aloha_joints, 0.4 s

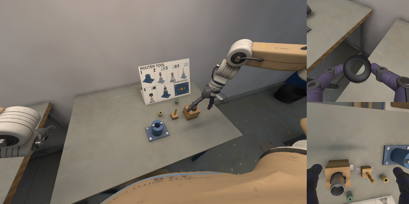R joints 106 62 -113 102 -74 16 40, 352 -379 191, -5 21 -98, 1 98 21, 126, tips 0 -74 146, 0 74 147. L joints 109 29 -136 125 -84 -40 -39, 422 400 200, 54 46 -71, 64 -77 0, 42, tips 0 29 145, 0 -30 146. Torso joints 637. Base. Head -17 48. Camera 92 -25 645, 64 -20 -75, -30 -95 0
[1.896, 0.514, -2.382, 2.189, -1.470, -0.699, -0.675, 0.33, 0.000, 0.029, 0.145, 0.000, -0.030, 0.146, 1.848, 1.084, -1.964, 1.780, -1.294, 0.286, 0.706, 1.00, 0.000, -0.074, 0.146, 0.000, 0.074, 0.147, 0.637, 0.000, 0.000, 0.000, -0.305, 0.838]

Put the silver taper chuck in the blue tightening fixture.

[1.899, 0.515, -2.381, 2.192, -1.472, -0.697, -0.674, 0.22, 0.000, -0.004, 0.131, 0.000, 0.018, 0.121, 2.057, 0.951, -2.177, 1.713, -1.317, 0.267, 0.707, 1.00, 0.000, -0.074, 0.146, 0.000, 0.074, 0.147, 0.637, 0.000, 0.000, 0.000, -0.305, 0.838]
